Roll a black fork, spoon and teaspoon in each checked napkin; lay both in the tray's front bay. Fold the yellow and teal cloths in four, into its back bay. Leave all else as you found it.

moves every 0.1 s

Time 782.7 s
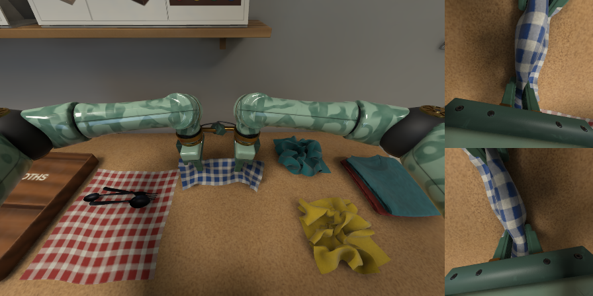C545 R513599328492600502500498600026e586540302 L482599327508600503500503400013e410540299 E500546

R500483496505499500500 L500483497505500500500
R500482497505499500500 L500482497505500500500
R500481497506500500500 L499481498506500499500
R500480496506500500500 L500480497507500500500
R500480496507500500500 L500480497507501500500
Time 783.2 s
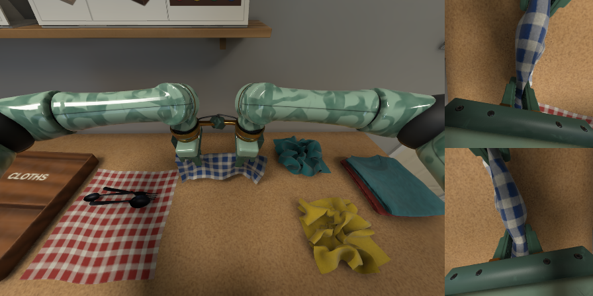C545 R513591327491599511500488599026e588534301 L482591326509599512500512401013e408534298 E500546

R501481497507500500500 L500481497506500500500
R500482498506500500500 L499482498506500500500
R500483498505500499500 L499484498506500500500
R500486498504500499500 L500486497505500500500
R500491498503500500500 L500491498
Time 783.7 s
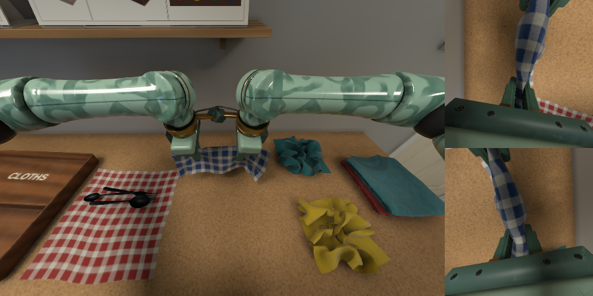C545 R513581326492597523500477597025e589527300 L482581325509597524500524403013e406529296 E500546

hold
R501499500
hold
hold
hold
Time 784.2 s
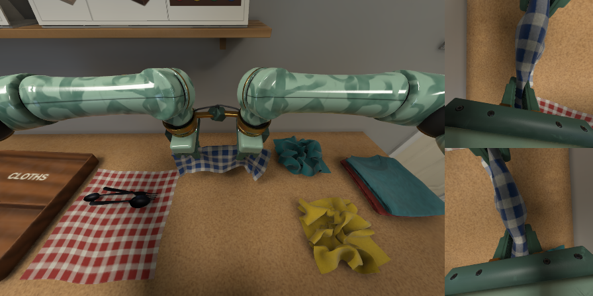C545 R513581325491597524500476597025e590527300 L482581325509597524500524403013e406528296 E500546

B500502500
B499503500
B499505500
B499506500
B499507500
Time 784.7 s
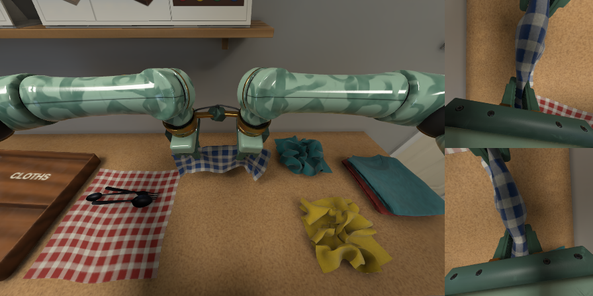C545 R513581326491597524500476597025e590527300 L482581325509597524500524403013e406528296 E500546

B498508500
B498509500
B498510500
B498510500
B498510500
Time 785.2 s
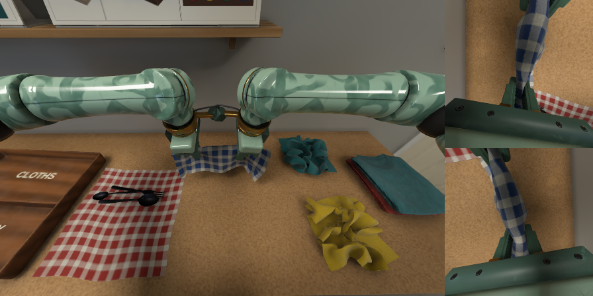C545 R513581326491597524500476597025e589527300 L482581325509597524500524403013e405528296 E500546

B498510500
B498511500
B498511500
B498510500
B498509500
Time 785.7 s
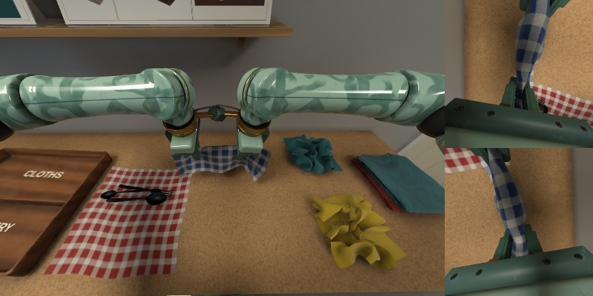C545 R513581325491597524500476597025e589527300 L482581325509597524500524403013e406528296 E500546

B498508500
B498507500
B499506500
B499505500
hold
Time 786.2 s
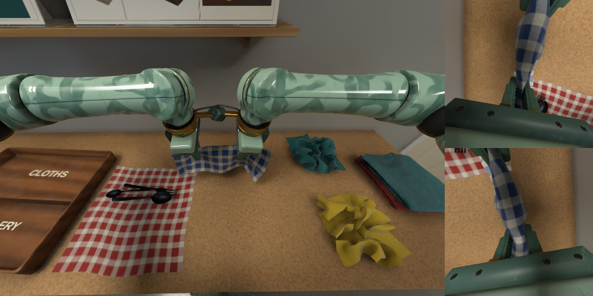C545 R513581325491597524500476597025e590527300 L482581325509597524500524403013e406528296 E500546

B500502500
hold
B500501500
B499502501
B499504500
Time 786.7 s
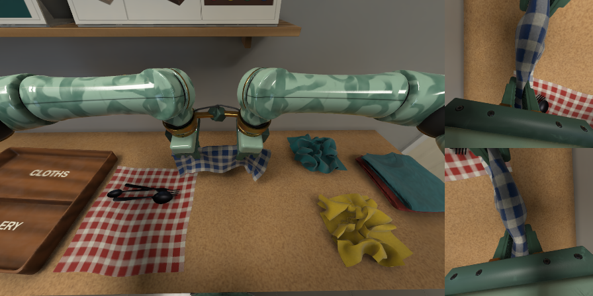C545 R513581325491597524500476597025e589527300 L482581324509597524500524403013e406528296 E500546

B499505500
B499507500
B498508500
B498509500
B498509500
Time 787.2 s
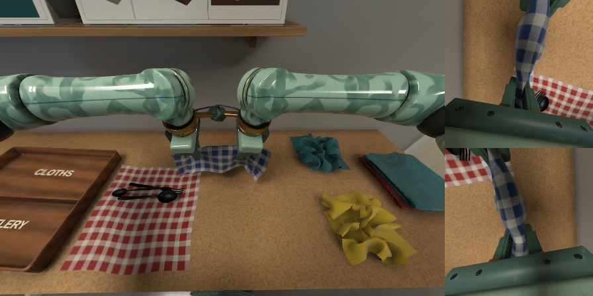C545 R513581325491597524500476597025e589527300 L482581324509597524500524403013e406528296 E500546

B498510500
B498510500
B498510500
B498510500
B498511500
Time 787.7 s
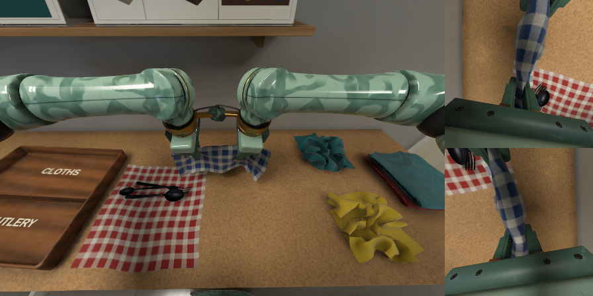C545 R513581325491597524500476597025e589527300 L482581325509597524500524403013e406528296 E500546

B498510500
B498509500
B498509500
B498508500
B499507500
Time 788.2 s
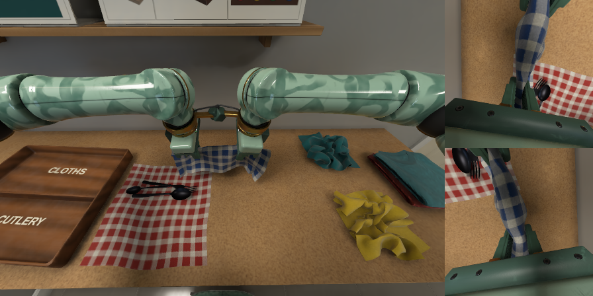C545 R513581325491597524500476597025e589527300 L482581325509597524500524403013e405528296 E500546

B499505500
B499504500
hold
hold
B500501500
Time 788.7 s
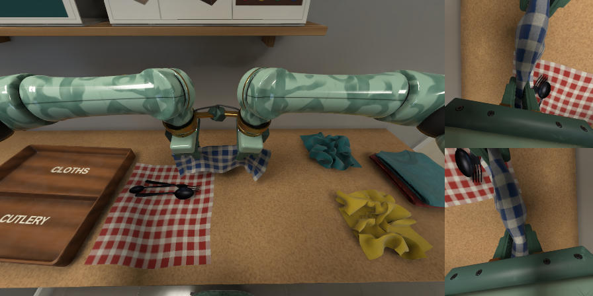C545 R513581326491597524500476597025e590527300 L482581325509597524500524403013e406528296 E500546

B500502500
B500503500
B499505500
B499506500
B498507500
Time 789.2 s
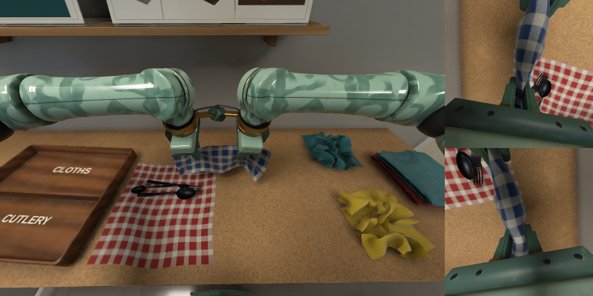C545 R513581325491597524500476597025e589527300 L482581324509597524500524403013e405528296 E500546

B498508500
B498509500
B498510500
B498510500
B498511500
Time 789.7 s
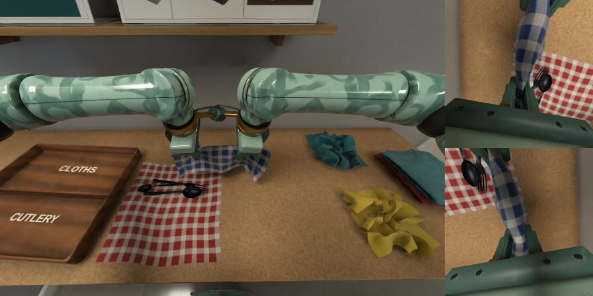C545 R513581325491597524500476597025e589527300 L482581324509597524500524403013e405528296 E500546

B498511501
B498510500
B498510500
B498510500
B498509500
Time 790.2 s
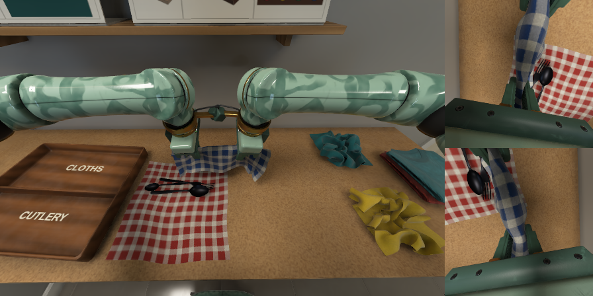C545 R513581325491597524500476597025e589527300 L482581325509597524500524403013e405528296 E500546

B498508500
B499507500
B499506500
B499505500
hold
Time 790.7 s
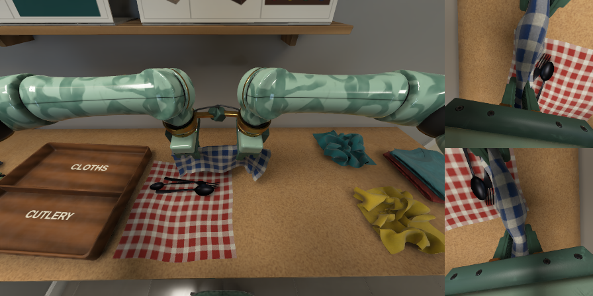C545 R513581325491597524500476597025e590527300 L482581324509597524500524403013e406528296 E500546

B500502500
hold
hold
B499502500
B499504500
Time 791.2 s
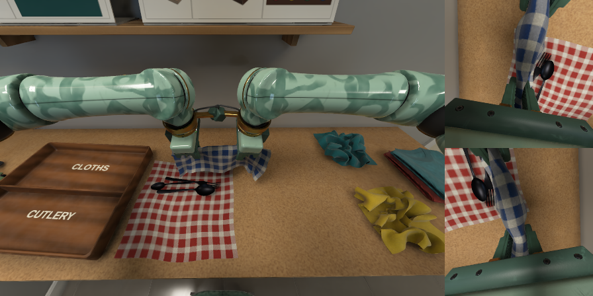C545 R513581325491597524500476597025e589527300 L482581324509597524500524403013e406528296 E500546

B499506500
B499507500
B498507500
B498508500
B498509500
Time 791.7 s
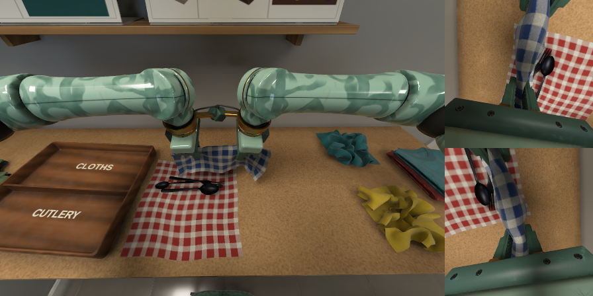C545 R513581325491597524500476597025e589527300 L482581325509597524500524403013e406528296 E500546

B498510500
B498510500
B498511500
B498511500
B498511500
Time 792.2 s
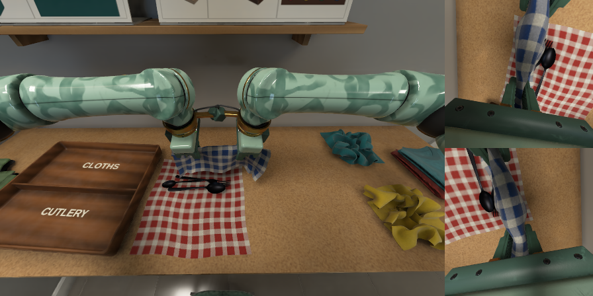C545 R513581325491597524500476597025e590527300 L482581325509597524500524403013e406528296 E500546

B498510501
B498509500
B498509500
B498508500
B499507500
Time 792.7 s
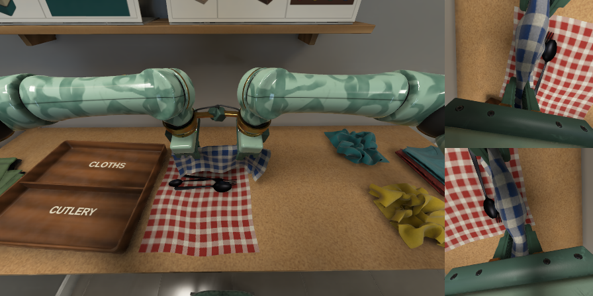C545 R513581325491597524500476597025e590527300 L482581325509597524500524403013e406528296 E500546

B499506500
B499504500
B499503500
hold
hold
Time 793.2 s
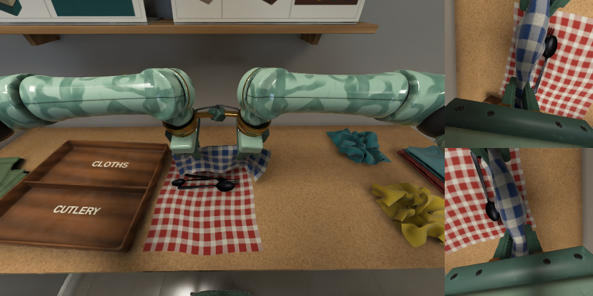C545 R513581326491597524500476597025e590527300 L482581325509597524500524403013e406528296 E500546

B500501500
B500503500
B499504500
B499505500
B499507500
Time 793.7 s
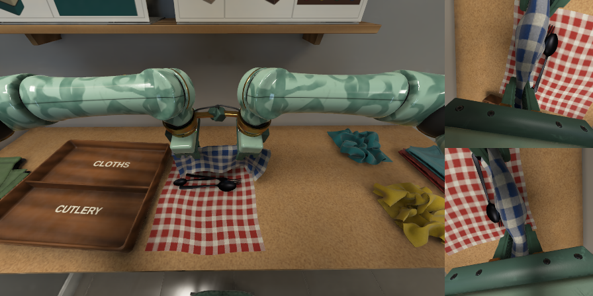C545 R513581325491597524500476597025e590527300 L482581325509597524500524403013e406528296 E500546

B498508500
B498509500
B498509500
B498510500
B498510500
